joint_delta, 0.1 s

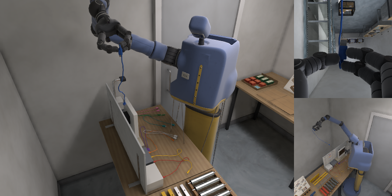R joints 123 40 -79 90 -50 29 22, 827 -5 1079, 36 84 -42, -90 43 10, 6, tips 0 -18 160, 15 15 160, -15 7 161. Torso joints 928. Base. Camera 1395 585 1389, -64 -52 -56, -62 79 -3

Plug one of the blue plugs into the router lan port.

R500500501502500498502494t500515491i500489495m500488493 B500500500
